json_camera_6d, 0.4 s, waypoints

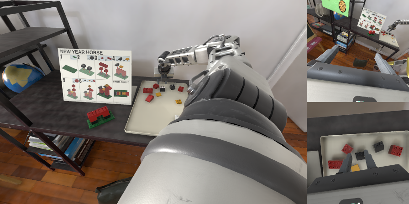R 57 -128 816, -2 40 92, 100 -3 3, 37. L -436 387 -56, -9 -39 92, 99 -10 6, 110. Base. Head -62 43. Camera 523, 0 -74 -68
{"right": {"position": [0.057, -0.128, 0.816], "rotation": [-0.036, -0.916, 0.399, 0.999, -0.027, 0.029], "gripper": 0.037}, "left": {"position": [-0.436, 0.387, -0.056], "rotation": [-0.074, -0.916, -0.394, 0.993, -0.104, 0.057], "gripper": 0.110}, "base": [0.000, 0.000, 0.000], "head": [-1.074, 0.744]}

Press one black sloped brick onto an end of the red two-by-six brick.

{"right": {"position": [0.059, -0.119, 0.828], "rotation": [-0.028, -0.917, 0.397, 1.000, -0.022, 0.018], "gripper": 0.037}, "left": {"position": [-0.436, 0.387, -0.056], "rotation": [-0.074, -0.916, -0.394, 0.993, -0.104, 0.057], "gripper": 0.110}, "base": [0.000, 0.000, 0.000], "head": [-1.073, 0.744]}
